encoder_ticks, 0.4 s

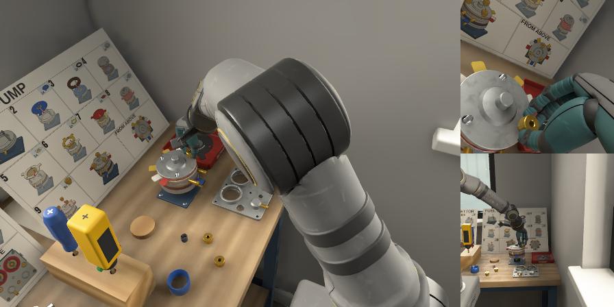R joints -4 29 -45 108 57 23 -46, 476 -263 106, -1 2 -100, 84 -54 -2, 11, tips 12 28 104, 20 52 105, 5 51 105. Torso joints 573. Base. Camera 143 204 638, 33 -64 -69, -90 -43 -3
2000,2372,1531,3271,2691,2312,1525,11,12,28,104,20,52,105,5,51,105,573,0,0,2048

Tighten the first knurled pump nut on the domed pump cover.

1693,2786,1124,3142,2559,2584,2451,0,15,43,99,19,44,103,5,44,102,572,0,0,2048
